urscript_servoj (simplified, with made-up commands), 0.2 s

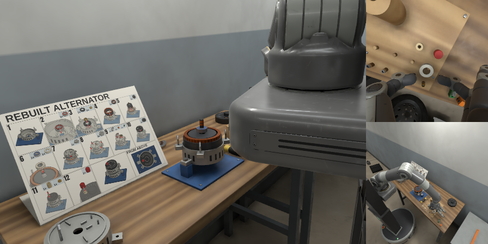R joints 81 55 12 93 -27 39 15, 236 -554 41, 0 0 -100, 9 -100 0, 45, tips 0 -35 158, 30 123 159, 0 33 160, -30 122 160. Torso joints 854. Base. Camera 21 530 433, 47 -82 -31, -88 -48 -7
servoj([1.4161, 0.9555, 0.2041, 1.6277, -0.4760, 0.6878, 0.2612])
rq_move(180)
set_thumb([0.000, -0.035, 0.158])
set_index([0.030, 0.123, 0.159])
set_middle([0.000, 0.033, 0.160])
set_ring([-0.030, 0.122, 0.160])
set_torso([0.854])
set_base([0.000, 0.000, 0.0000])

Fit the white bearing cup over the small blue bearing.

servoj([1.4137, 0.9682, 0.2008, 1.6220, -0.4747, 0.6794, 0.2642])
set_thumb([0.000, -0.035, 0.157])
set_index([0.030, 0.125, 0.156])
set_ring([-0.030, 0.126, 0.156])
